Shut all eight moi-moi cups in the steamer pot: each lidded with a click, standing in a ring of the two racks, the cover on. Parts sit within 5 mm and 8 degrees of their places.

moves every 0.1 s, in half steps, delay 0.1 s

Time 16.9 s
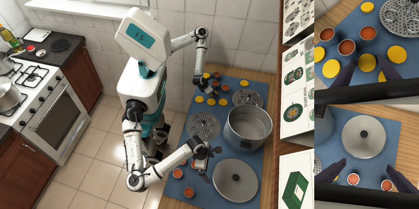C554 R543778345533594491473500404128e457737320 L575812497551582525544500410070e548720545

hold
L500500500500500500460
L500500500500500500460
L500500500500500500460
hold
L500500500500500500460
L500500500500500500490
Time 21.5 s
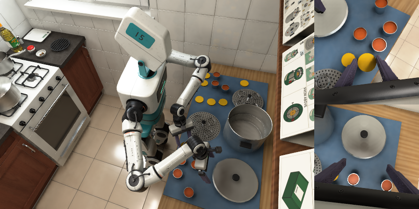C554 R543778345533594491473500404128e457737320 L515799386515591461407500464058e543716473

L500516500
L497506506
L495502510
L497502510
L497504510498500500500
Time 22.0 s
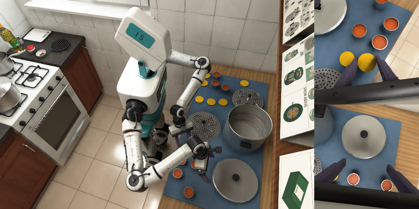C554 R543778345533594491473500404128e457737320 L515802387515591461407500464058e544718473

L499506508492500497500
L500510504484500495500
L498516502479500492500
L498522502481500492500
L498526502490500497500
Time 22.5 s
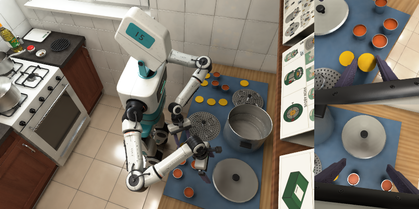C554 R543778346533594491473500404128e457737320 L514804388520584449407500464058e546720476

L500534502498500500500
L498532502504500502500
L498528502
L498510502
L498490500
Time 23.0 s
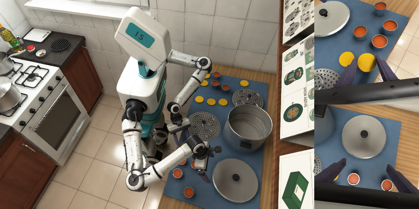C554 R543778346533594490473500404128e457737320 L514805388522581445407500464058e546722477

L501462492
L507440485
L505460490
L502486496
hold
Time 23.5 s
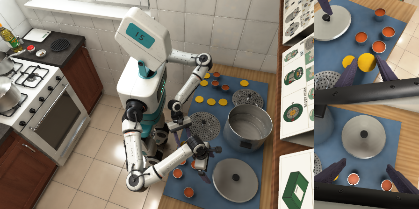C554 R543778345533594491473500404128e457737320 L515797386520583447407500464058e546716477

hold
hold
R500500500500500500460 L524490520500496500500
R500504504500500500460 L548480541500490498500
R495516528500498498460 L567474554498486500500
R491530555500496498460 L577470563500484500500
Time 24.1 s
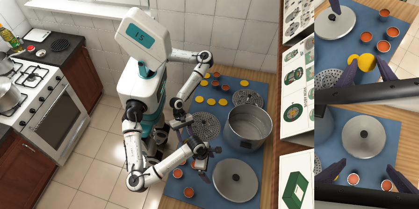C554 R543779346533594491473500404124e457737320 L520794390523582448408500460058e548714482

R487542575500494500468 L578470567500484500500e517468582
R486548587502494500500 L578474569500484500500
R485552593502492500500 L575478575500484498500
R485552595500492500500 L573480579500484498500
R483550593500492500500 L569486583500484500500
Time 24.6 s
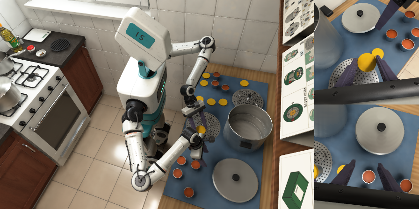C554 R540790366534594493478500402070e462743322 L541787409530582451415500447058e553708506

R484548589500492500500 L567492584500484500500
R487542575 L564496586502482500500
R491532559502496500500 L564498588502482498500
R493518531 L569500583500484498500e478502584
R497506510 L577500575500484500500e475502574
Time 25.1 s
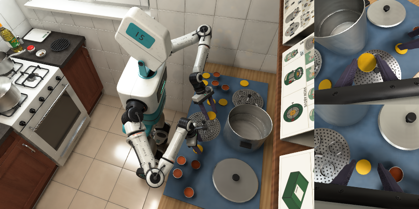C554 R537801387534594494483500401070e474754329 L558784430537582456423500436058e551707532

L584500566500482500500e479504558
L591500559500482498500
L596500551500484498500
L598502545500484500500
L598510543500484500500
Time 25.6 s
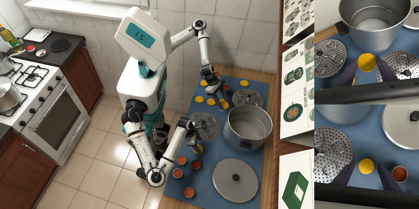C554 R536803389534594495484501401070e475754330 L583785450544581462435500424058e546709547

L596518545500484498500
L590528550500484498500
L584532552500484498500
L568534546500486498500e502512500
L549528537500490498500
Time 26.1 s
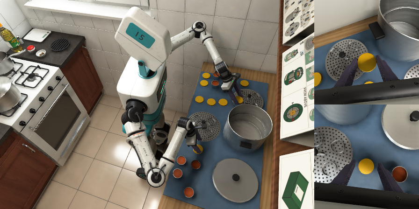C554 R536803389534594495484501401070e475754330 L609791463549581469447500415058e546714549

L524514518
L507504507500498500500
hold
hold
hold
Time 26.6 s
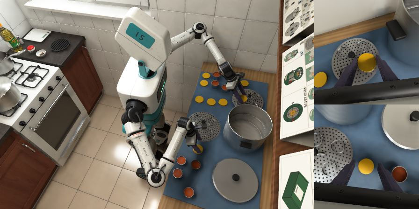C554 R536802389534594495484501401070e475754330 L616794468551581471451500413058e546715549

hold
L498498498
hold
L498498498
hold
L500500500
hold
R500512500 L500506500
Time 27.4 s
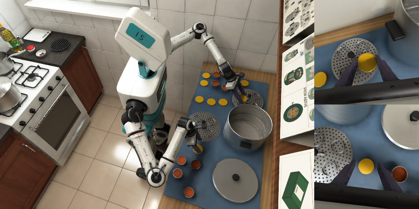C554 R536803389534594495484501401070e475755330 L615794467551581471451500413058e546715549

R500532498498498502500 L502516502
R498544498 L502522502
R500544500 L502522500
R500534498 L500516500
R500522500 L500510500
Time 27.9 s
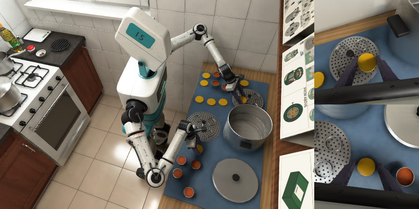C554 R536812389533594495485500401070e473757330 L616799468551581471451500413058e547717548

R500512500 L498506500
L498504500
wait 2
R500500500500500500460 L500504500500500500512
R500500500500500500460
R500500500500500500460
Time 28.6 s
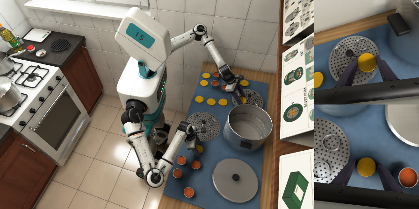C554 R536814389534594495485500401070e472758330 L616800468552581471451500413058e547718548

R500500500500500500460
R500500500500500500490
R500500500500500500490
R500500500500500500490
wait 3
L500490500
L500474500
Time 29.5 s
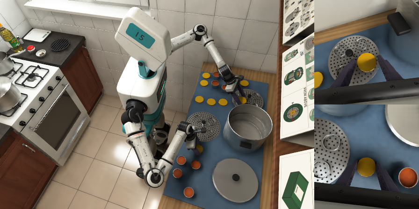C554 R536814389534594495485500401058e472758330 L616800468552581471451500413070e547718548

R500492500 L488462517500496502500
R500474500 L467460549501488506500
R495454487500502500500 L451466574503482508500
R489440463502504502500 L444476585505480509500
R484442438501504506500 L441486591505478511500
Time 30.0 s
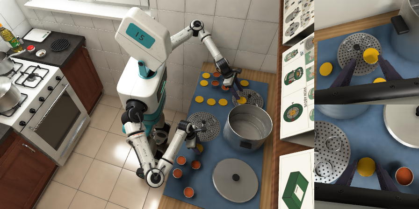C554 R536808388534594494485500401058e472756329 L610791477551583476458500409070e541714556

R479454420501506508500 L439496593503478510500e444498561
R474470409501508508500 L439508593503478510500e442508559
R473486403501508506500 L439514593503476510500e441518555
R473498401501508506500 L441520593503476510500
R473502401499508508500 L441524593503478512500
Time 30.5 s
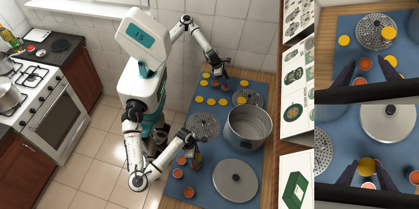C554 R530798366528596495479501402058e454742321 L594791502547587489478500402070e526716573

R473500401499508508500 L441528591503478512500
R473500401501508508500 L442532589503478512500
R473500401501508508500 L441532591501478510500
R473500401499508506500 L441530591501478510500
R476500411499508506500 L446528581501480510500
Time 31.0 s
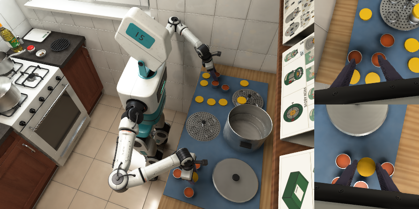C554 R522798339520598495472500404058e437731320 L578798527540592499498499400070e505726586

R480500430499506506500 L458522564501484508500
R486500453500504504500 L472514542501490506500
R494500479 L488508519
hold
hold
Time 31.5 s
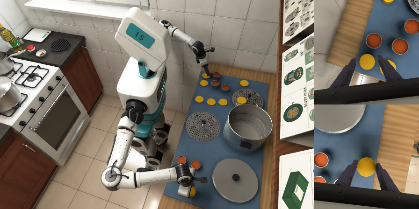C554 R517798323516598494467500405058e431727320 L568803541534594503510500401070e490733590

hold
hold
L500520500500498500500
L500538500
L500542500
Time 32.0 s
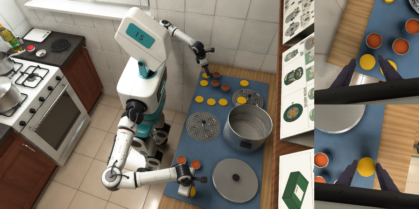C554 R517798323516598494467499405058e432727320 L568805542534594504511500401070e490733589

L500538500e512488499
L500528500
R500502500502500500500 L500516498
L500506498
L500502500
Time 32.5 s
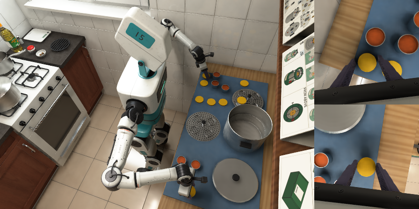C554 R517798323516599494467500405058e432727320 L568813542534594504511500401070e493731589

hold
hold
hold
R498514500 L500500500500500500460
R496526500498500500500 L500500500500500500460
R498524500 L500500500500500500460
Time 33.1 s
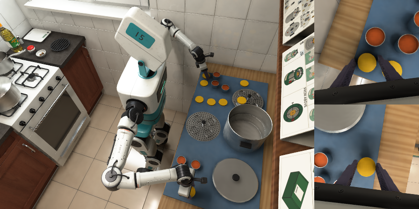C554 R517799323516599495467500405058e432727320 L568814542534594504511500401070e493731589

R500514500
R496508502 L500500500500500500490
R490504503 L500500500500500500490
R488502503 L500500500500500500490
R490504503500500498500 L500498500
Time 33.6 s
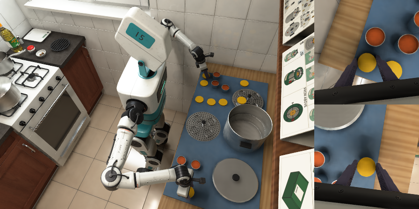C554 R516803323516598494468499405058e431726321 L568814542534594504511500401058e493731589

R496506502497500490500 L500482500
R498506500494500483500 L500464498
R498514500494500479500 L505442492498502500500
R498520502494500479500 L514430481498504502500
R498524502497500488500 L532444459499508506500
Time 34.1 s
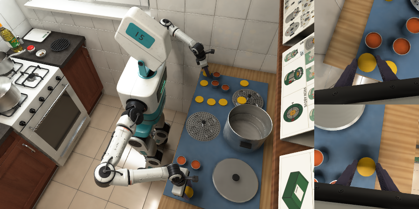C554 R515805324530595489467499405058e424720323 L569804541534594503510499401058e491731589

R498530502 L548470436501512510500
R498532502 L557488425501514510500
R498528502 L559496421501514508500
R496512502 L560498419499514508500
R498492500 L559500421499514510500e588468442
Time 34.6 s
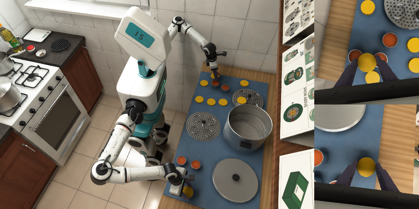C554 R515805324534593487468499405058e422717324 L582798523526597500499500400058e515723581

R506466499 L557498423499516510500
R516442495 L555496427499516508500
R510458497 L544500440499512506500
L532500455500508504500
L518500476
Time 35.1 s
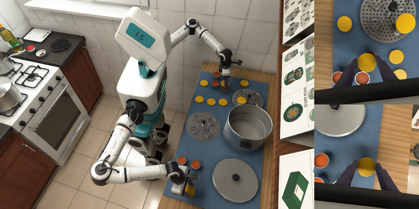C554 R516797323532594489467500406058e422717324 L596798504517598497486499401058e536717564

hold
L500500502500500498500
hold
hold
R513488529500498500500 L500516502502500502500
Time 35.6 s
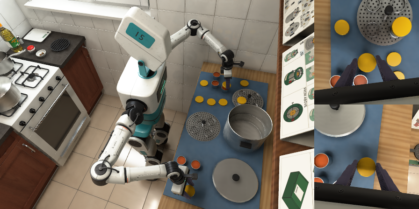C554 R516797323532594489467500405058e422717324 L597798502517598497485500401058e539717561

R527476561500494500500 L500528502502500504500
R536474584500494500500 L500528502
R541478596500492498500 L500516500
R543484602500492498500 L494506501
R543490604500492500500 L490502501
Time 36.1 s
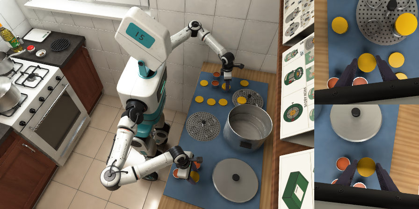C554 R525792343534594490473500404058e431726321 L597803502516599498485500401058e540719559

R543496604500490500500e604564500 L490504503
R543498604500490498500 L490506503
R543500604502490498500 L492506501501500492500
R543504604502492500500 L496508500498500482500
R543506604500492500500 L500514500496500478500
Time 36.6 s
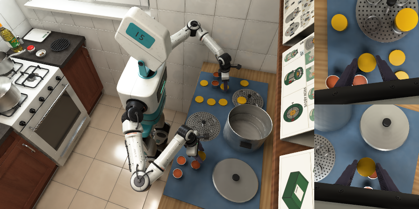C554 R536791368535593493480500402058e460743322 L595804503518598498485501401058e538719562

R543508604500490498500 L500522502496500480500
R543514602500490498500 L498526502499500488500
R545518603500492498500 L498532502e502506498
R545524603502492498500 L498532502e507502493
R543526598502492500500 L498528502
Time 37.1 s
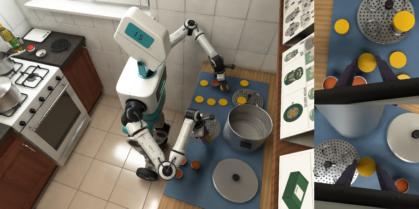C554 R548794399536593495488500401058e489753337 L595805502534594496485501401058e534721566

R538524584500492500500 L498514502
R530518565500494498500 L500494502
R517510536502496498500 L506466501
L516442497
R498498500 L510458497
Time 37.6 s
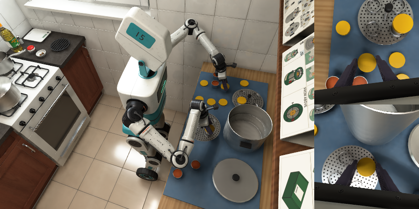C554 R556799416537593497493500400058e502757352 L596802503532595496485501401058e534719566

L504486496
hold
L500500500
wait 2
L500500502
hold
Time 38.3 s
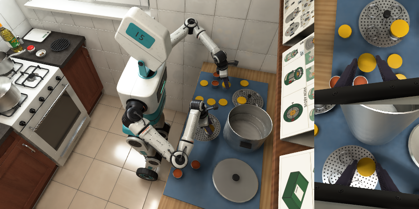C554 R556799416537593498494500400058e502757351 L597797502532595496485501401058e534718566

hold
hold
R500510500 L521492490498502500500
R500520498 L542486480498506500500
R500524498 L561490469498506500500
R500520500 L574494463500506500500e541494446
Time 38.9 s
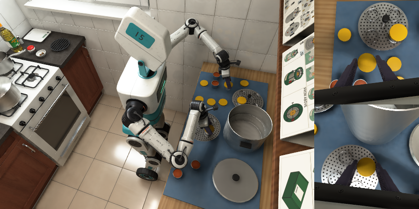C554 R556801416537593498493500400058e502758351 L601796500532595494483500401058e536717563

R500512500 L578496461500508500500e544494436
R500508500500500502500 L574498463500508498500
L561498471500506498500
R498502502500500500500 L544498478500504498500
L523500488
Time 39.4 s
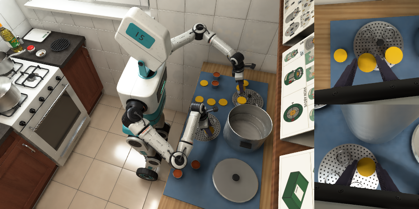C554 R556804416536593497493500400058e501759351 L621795491531595492477500403058e547717547

hold
hold
hold
hold
R500502500500500500512
hold
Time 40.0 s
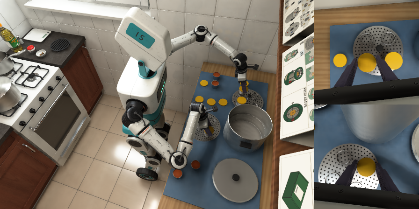C554 R556804416536593497493500400058e501759351 L623795489531595492476500403058e548718545

hold
hold
R500494498 L500502500
R500478500 L500508500
R500460500 L498516502500502498500
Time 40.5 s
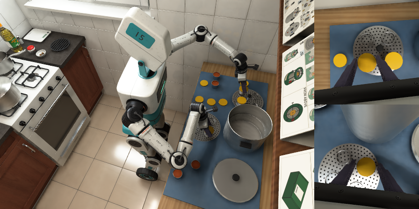C554 R556804416536593497493500400070e501759351 L624795489531595492476500403058e548718545

R500446500 L498518502
R500444500e518456496 L498516502
R500452500e518450496 L500512500
R500466500e513460495 L500508498
R500484500
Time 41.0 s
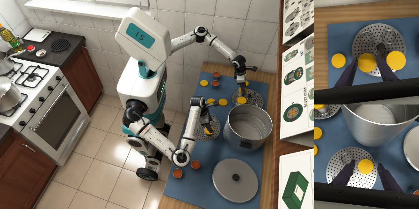C554 R556791416537593497493500400070e505750351 L623799489532594492475500403058e548720545

L500500500
hold
hold
L500500500500500500512
hold
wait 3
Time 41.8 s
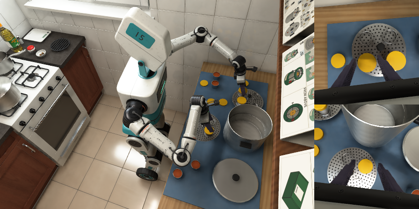C554 R556789416537593497493500400070e506748350 L623800489532594492475500403070e548720545

hold
R503502512500498500500 L500494500
R508508541500492500500 L500478500
R515514572500486498500 L487468507
R519520594500482496500 L458474524498506500500
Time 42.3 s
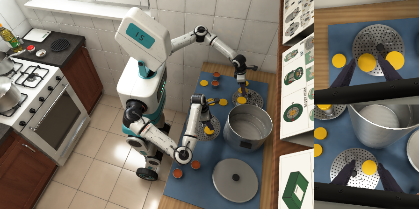C554 R557790420536593498496500400070e508748353 L623798489532594492475500403070e548719545

R519522604500478496500 L428484540498512498500
R520520608500478496500e531510573 L415488546498514496500
R520520608502478496500e527510579 L411492546498514496500
R520522608502478498500e523508578 L412498544498514498500
R522522606500478496500e519506580 L412506544498514498500
